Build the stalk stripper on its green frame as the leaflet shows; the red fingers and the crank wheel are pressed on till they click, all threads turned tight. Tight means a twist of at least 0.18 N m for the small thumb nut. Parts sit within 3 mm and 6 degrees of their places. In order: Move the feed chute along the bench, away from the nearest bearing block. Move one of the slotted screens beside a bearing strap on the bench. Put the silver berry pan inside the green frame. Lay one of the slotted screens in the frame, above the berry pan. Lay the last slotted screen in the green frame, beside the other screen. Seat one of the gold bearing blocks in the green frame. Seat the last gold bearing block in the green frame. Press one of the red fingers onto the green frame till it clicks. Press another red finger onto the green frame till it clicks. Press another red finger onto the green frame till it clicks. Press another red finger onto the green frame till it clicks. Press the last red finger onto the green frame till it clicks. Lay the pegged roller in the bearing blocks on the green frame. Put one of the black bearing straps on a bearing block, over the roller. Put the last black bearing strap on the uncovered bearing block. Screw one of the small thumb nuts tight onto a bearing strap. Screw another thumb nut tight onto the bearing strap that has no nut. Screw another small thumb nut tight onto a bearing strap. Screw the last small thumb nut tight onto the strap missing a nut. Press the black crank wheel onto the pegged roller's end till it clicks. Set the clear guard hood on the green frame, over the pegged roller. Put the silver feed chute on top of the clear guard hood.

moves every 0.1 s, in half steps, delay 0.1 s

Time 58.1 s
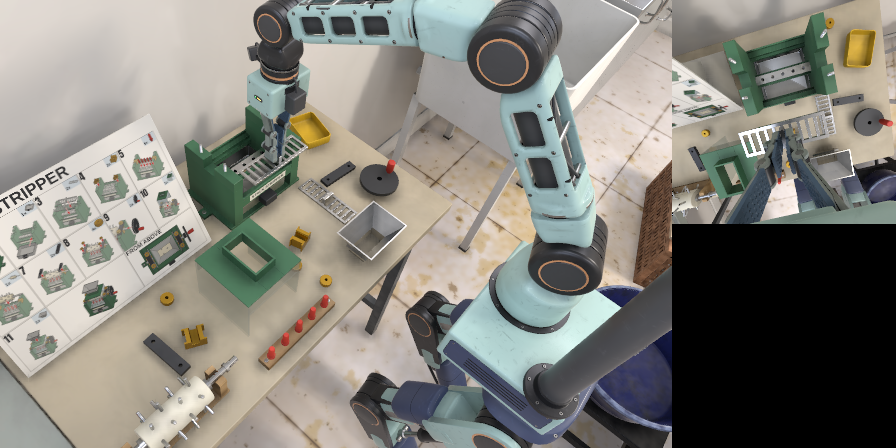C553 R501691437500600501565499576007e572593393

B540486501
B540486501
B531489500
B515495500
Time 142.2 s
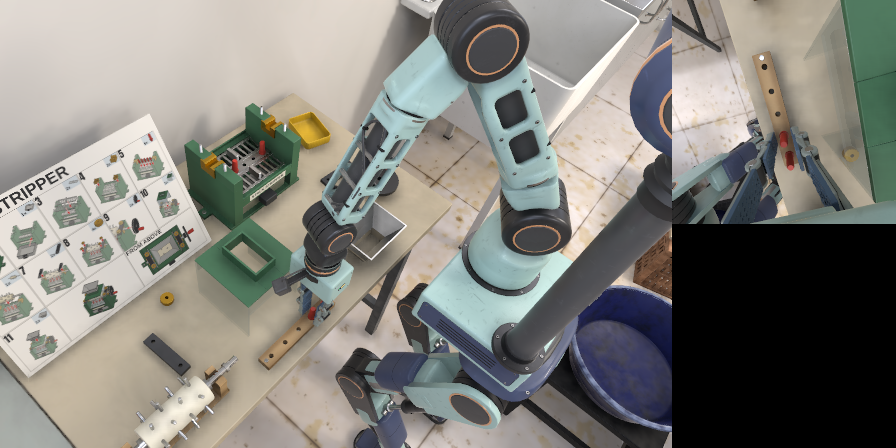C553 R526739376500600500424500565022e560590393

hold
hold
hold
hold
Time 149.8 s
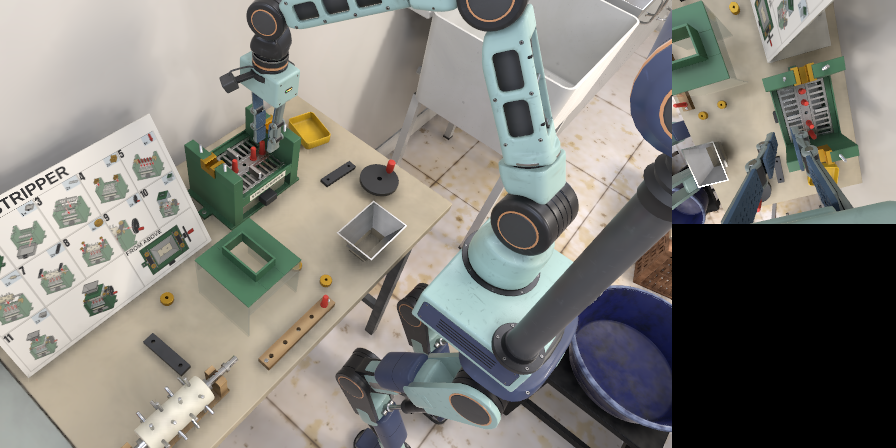C553 R498698448500600501424499565026e571591421

R550494409
R549494407
R548494406
R549494407
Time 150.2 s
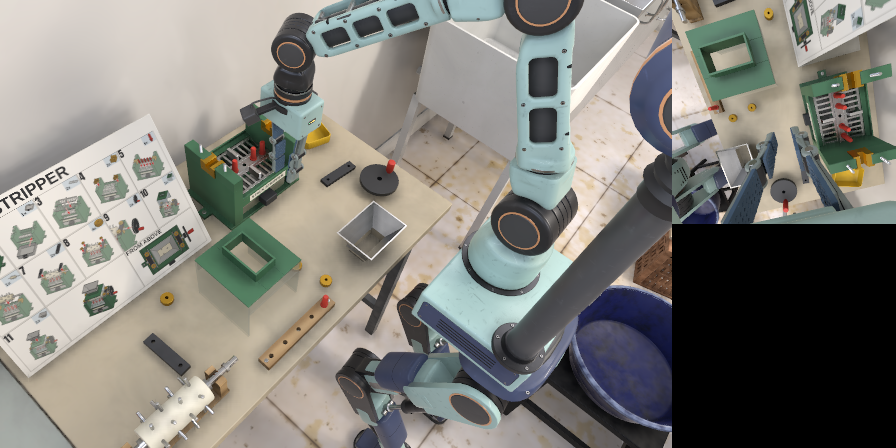C553 R509696428500600501424499565026e581583409

R549494407
R547494408
R549496407
R550496409
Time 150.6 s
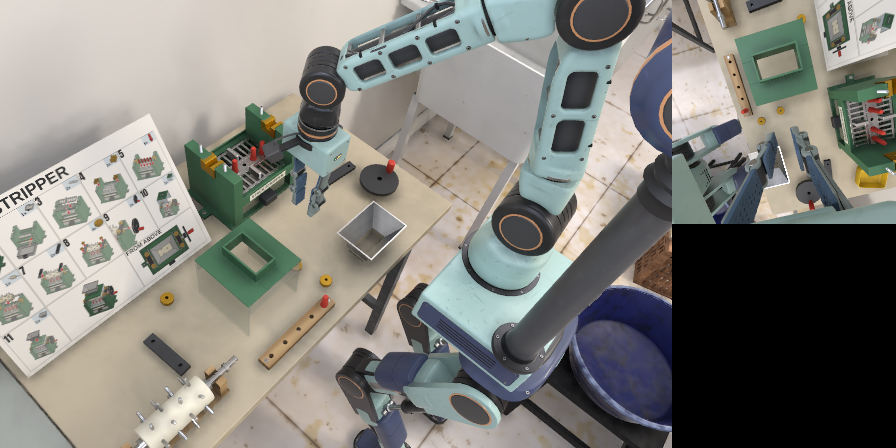C553 R519695407499600501424499565026e591578397

R547508411
R542530419
R535556433
R525580452
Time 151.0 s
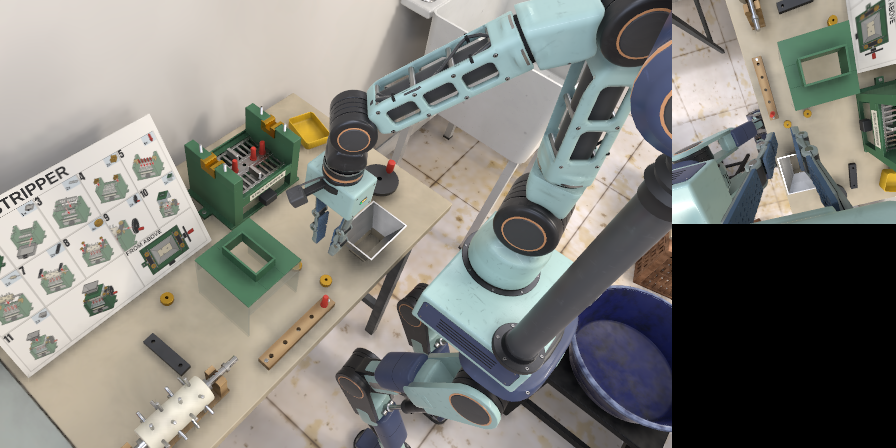C553 R530701388500600501424499565026e598576389

R514586471497502499500
R506576487
R504558495
R501540497
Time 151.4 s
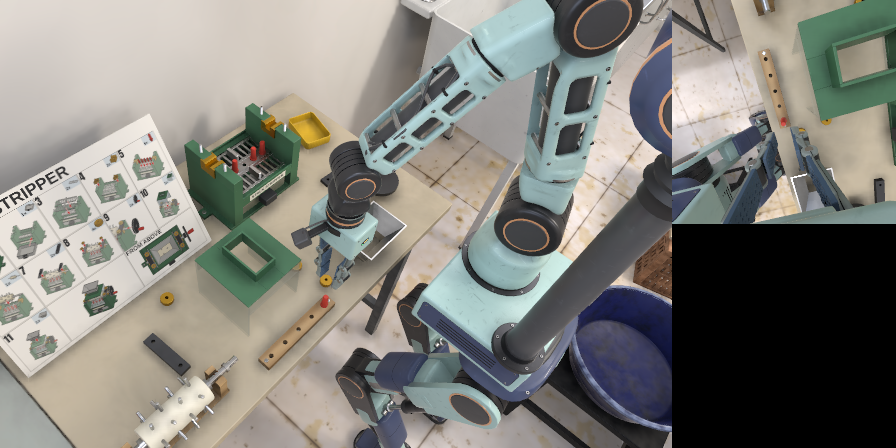C553 R532717384500600500424500566026e588578394

R500524500
R500514500
R500510500
hold
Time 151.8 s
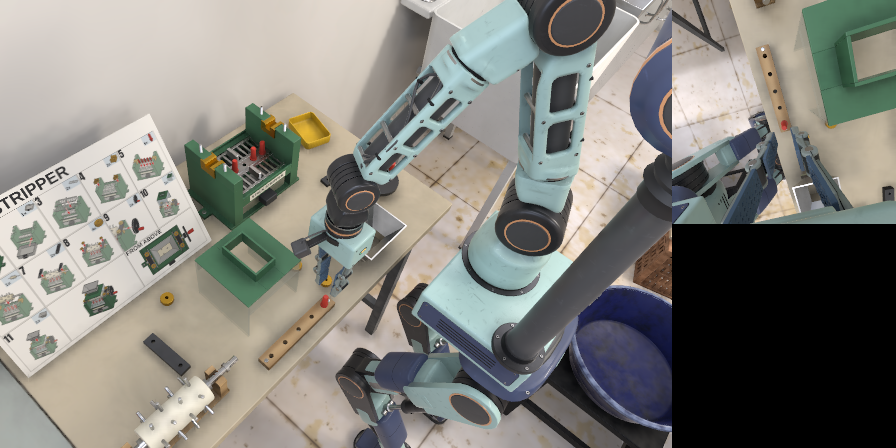C553 R532722383500600500424500566026e582580396

R500502500
hold
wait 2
R498520501
R498542501500498500500
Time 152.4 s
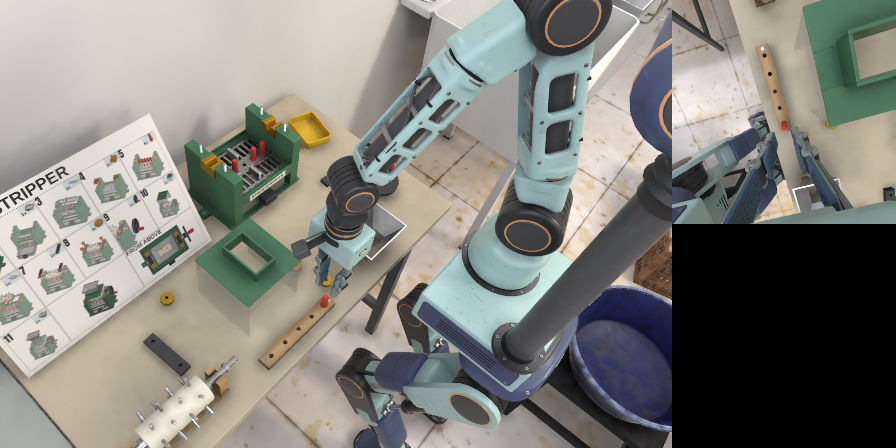C553 R532723383500600500424500565026e579581397

R500552500
R502548499
R502536499
R500524500
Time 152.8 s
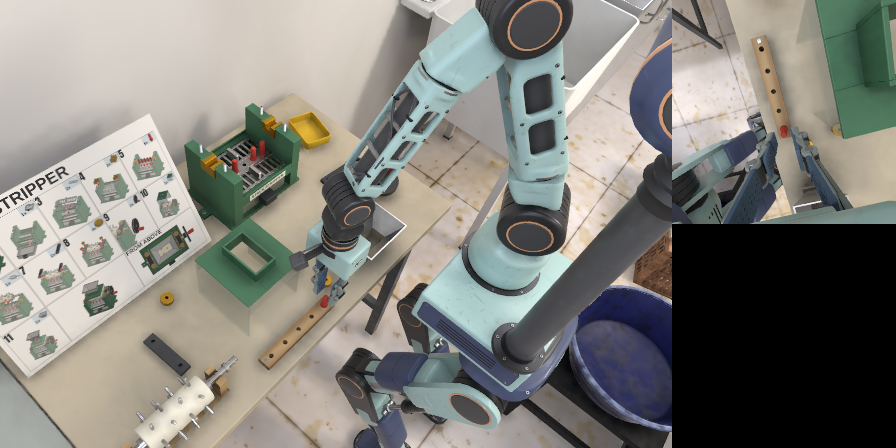C553 R532733383500600500424500565026e569586398

R500516500
R500510500
R500506500
R500504500
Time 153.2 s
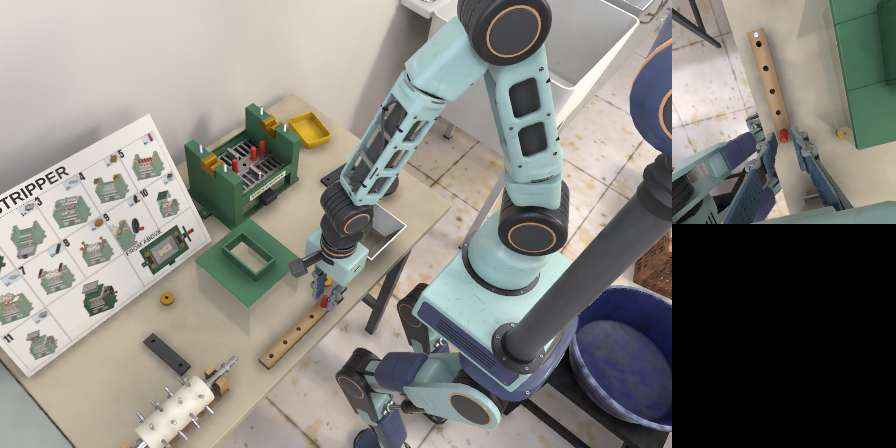C553 R532736383500600500424500565026e566587397

hold
hold
R500500500502500499474
hold
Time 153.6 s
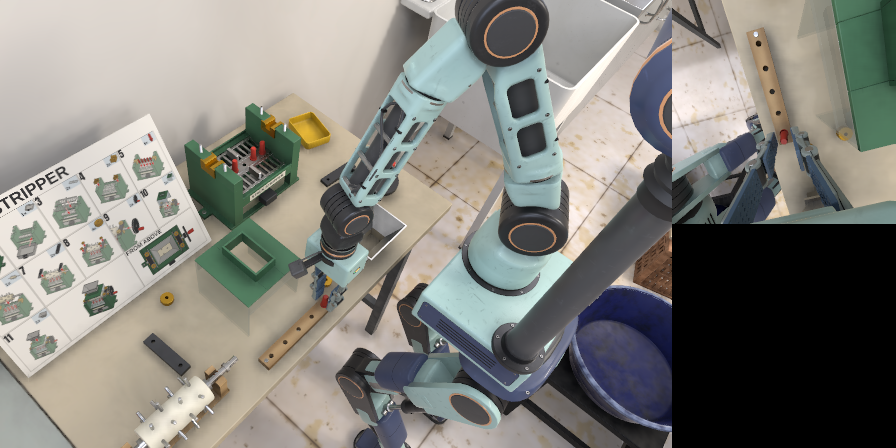C553 R532737383500600500424500565026e566587397

hold
hold
hold
hold
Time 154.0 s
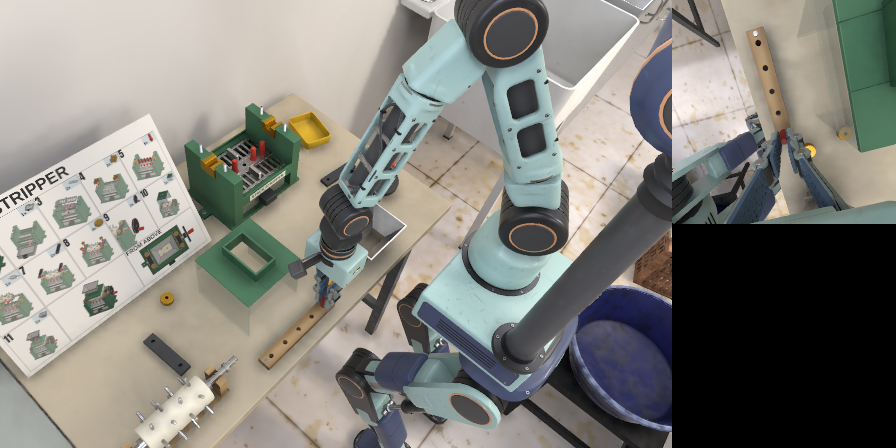C553 R532737383500600501424500565011e566587397

hold
hold
R498474501
R498446504
R495420511
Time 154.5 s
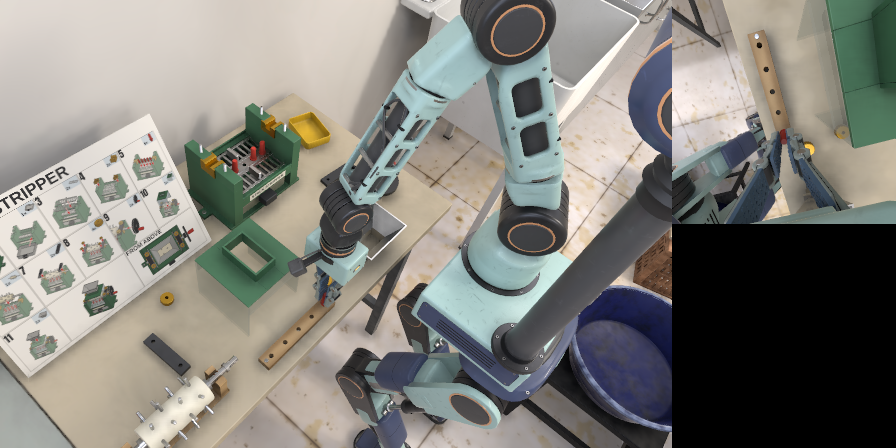C553 R532731384500600501424499565011e571584397

R489406517
R483404528
R475410541
R463428556
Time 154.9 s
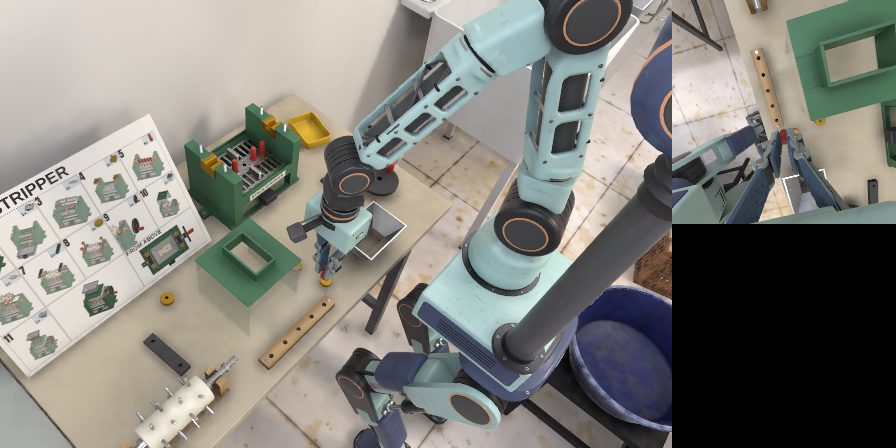C553 R528711390500600501424499565011e589578395

R454448572
R447470583
R445484590
R443492591
